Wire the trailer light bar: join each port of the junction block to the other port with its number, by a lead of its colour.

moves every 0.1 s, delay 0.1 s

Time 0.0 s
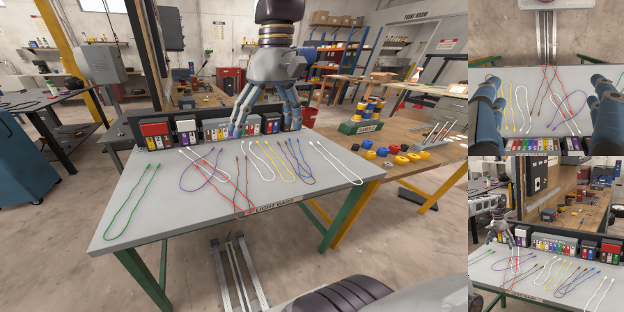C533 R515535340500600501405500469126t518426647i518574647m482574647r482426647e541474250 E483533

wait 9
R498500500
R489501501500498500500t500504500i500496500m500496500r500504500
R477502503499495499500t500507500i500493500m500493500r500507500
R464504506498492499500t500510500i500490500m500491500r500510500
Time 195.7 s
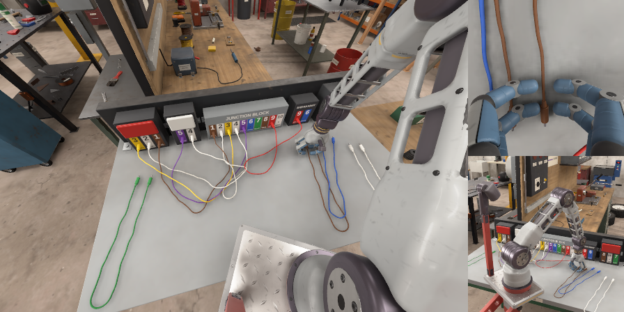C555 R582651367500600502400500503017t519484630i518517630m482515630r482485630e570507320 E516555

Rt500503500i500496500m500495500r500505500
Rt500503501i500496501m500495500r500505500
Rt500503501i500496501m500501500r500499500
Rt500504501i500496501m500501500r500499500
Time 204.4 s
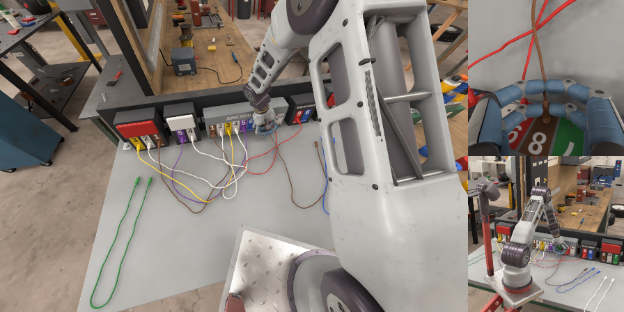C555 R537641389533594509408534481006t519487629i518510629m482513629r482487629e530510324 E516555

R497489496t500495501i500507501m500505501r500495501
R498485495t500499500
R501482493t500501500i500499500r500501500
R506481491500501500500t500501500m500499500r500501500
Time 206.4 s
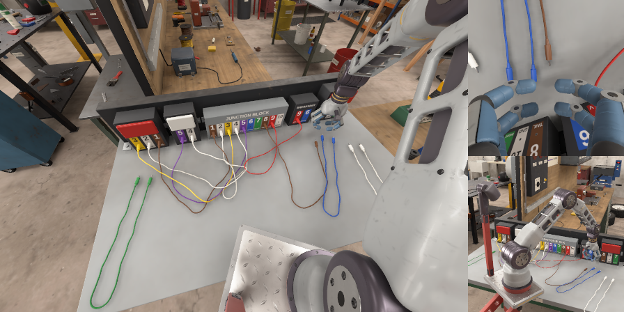C555 R603633388502600502403502523023t519480631i518519631m482519631r482481631e579510320 E516555

R513504501
hold
hold
hold
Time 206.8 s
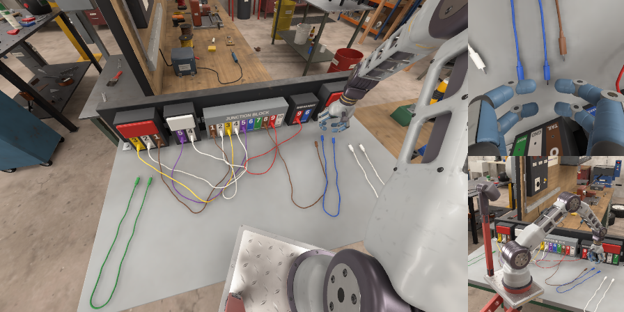C555 R608635389500600502404500526023t519480631i518519631m482519631r482481631e581512321 E516555

R497506492497499501500
R495511485494499502500
R495515481492498502500
R495515482492498502500
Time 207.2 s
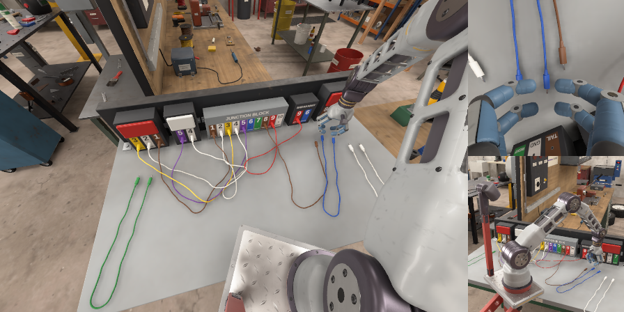C555 R606638384499600495403500525023t519480631i518519631m482519631r482481631e581514322 E516555

R495517484492498502500
R496518488493499502500
R498517493494499501500
R500516497496499501500
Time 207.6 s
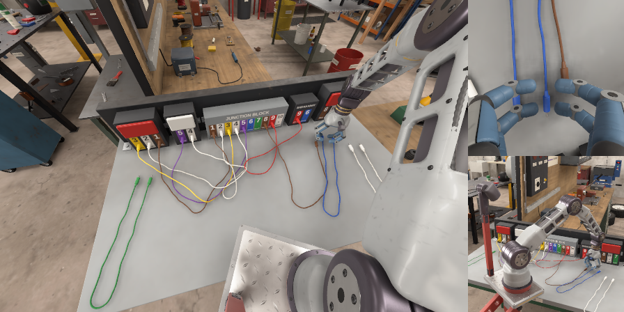C555 R605645378496599485403500523023t519480631i518519631m482519631r482481631e582519325 E516555

R500514499
R500512500
R500509500
R500507500
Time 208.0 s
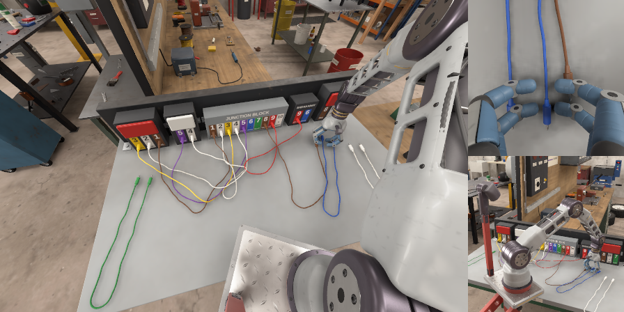C555 R605650378496599483403500522021t519480631i518518629m482519631r482481630e583522327 E516555

hold
Ri500503503r500499501
Rm500501501
hold
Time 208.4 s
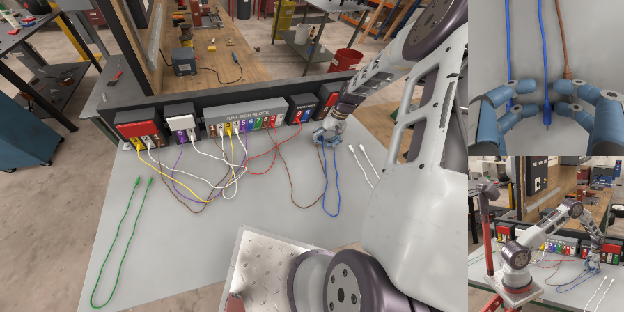C555 R605650378495599484403499522021t519480631i518517629m482519630r482482630e583522327 E516555

Ri500504504
Rt500504500i500500503m500497501r500503501
Rt500505500i500498502m500496501r500504501
Rt500505500i500497502m500495501r500504501
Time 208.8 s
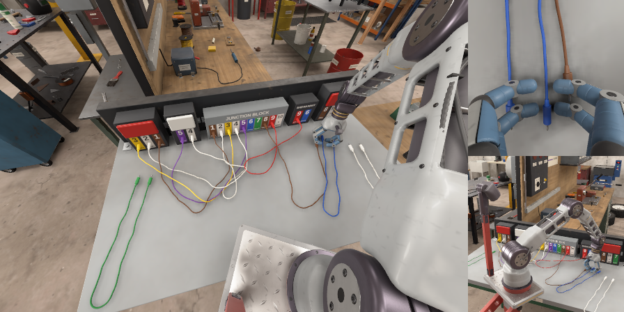C555 R605650378495599484403499522018t519483631i518516629m482518630r482483630e583522327 E516555

Rt500504500i500497502m500495501r500504501
Rt500503500i500497502m500495501r500504501
Rt500503500i500497502m500495501r500504501
Rt500503500i500497502m500501500r500499500
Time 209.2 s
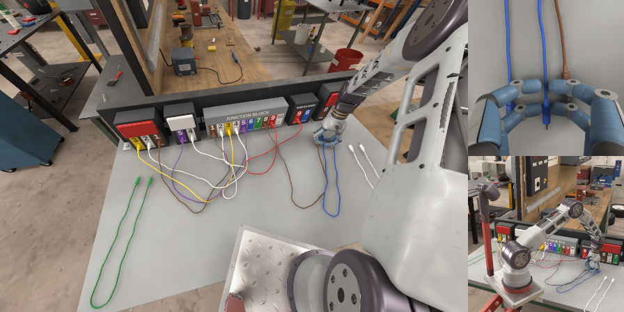C555 R605650379495599484403499522007t519488631i518510629m482512631r482487630e583522327 E516555

Rt500504500i500497502m500501500r500499500
Rt500504500i500497501
Rt500504500i500497502
Rt500504500
